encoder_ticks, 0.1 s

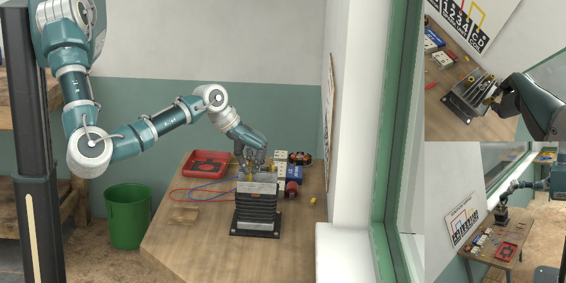R joints 16 39 -27 114 25 -74 31, 517 -174 179, 0 0 -100, 100 10 0, 0, tips 11 38 123, 17 56 125, 7 44 66, -9 41 58, -21 40 53. Torso joints 876. Base. Camera 476 -1678 829, -3 93 -36, 100 4 0
2233,2491,1739,3340,2328,1209,2405,0,11,38,123,17,56,125,7,44,66,-9,41,58,-21,40,53,876,0,0,2048

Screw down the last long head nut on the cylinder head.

2230,2408,1732,3354,2155,1070,2581,0,19,52,117,19,39,118,7,44,63,-10,41,57,-21,41,52,876,0,0,2048
